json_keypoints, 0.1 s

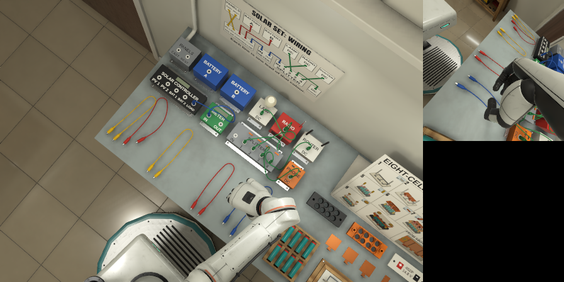R 521 -25 105, 2 -31 -95, -16 94 -31, 10, tips 24 44 155, 25 89 156, 9 62 105, -14 57 94, -30 55 85. Base. Camera 441 90 1404, 12 11 -99, 72 -70 1
{"arm": {"points": [518.8, 11.7, 218.9, 523.7, -39.3, 109.4, 518.8, -11.3, 100.2], "thumb": [24.4, 44.4, 154.5], "index": [24.7, 89.4, 156.4], "middle": [9.3, 61.7, 104.8], "ring": [-13.8, 56.8, 93.8], "little": [-30.0, 55.2, 84.6]}, "base": [0.0, 0.0, 0.000]}

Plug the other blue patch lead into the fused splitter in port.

{"arm": {"points": [520.6, -4.0, 200.0, 507.6, -46.8, 87.7, 502.0, -18.7, 81.5], "thumb": [24.5, 44.5, 154.5], "index": [24.4, 89.2, 156.4], "middle": [9.3, 61.9, 105.1], "ring": [-13.8, 56.9, 93.8], "little": [-30.0, 55.7, 84.3]}, "base": [-0.2, 0.1, 0.000]}
